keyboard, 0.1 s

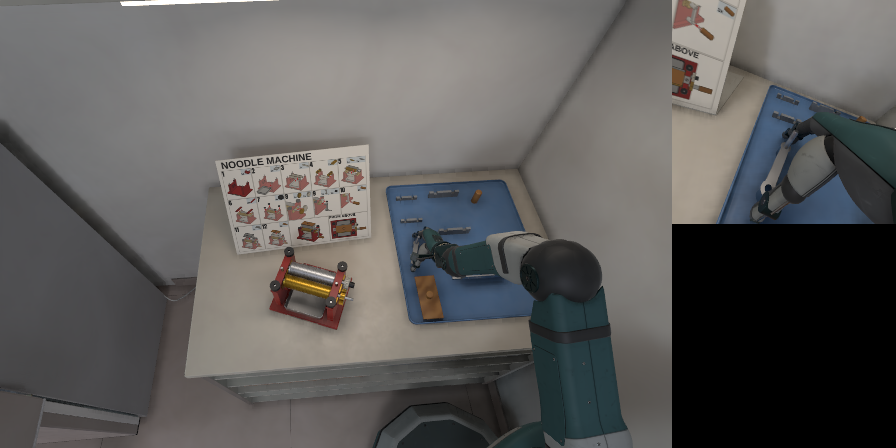R 245 986 517, -29 95 7, 22 0 98, 96, tips 15 -10 123, 24 104 125, 6 105 125. Base. Camera 1012, 0 85 53, 100 0 0

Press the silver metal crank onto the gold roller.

> x11 middle 0 -1 0
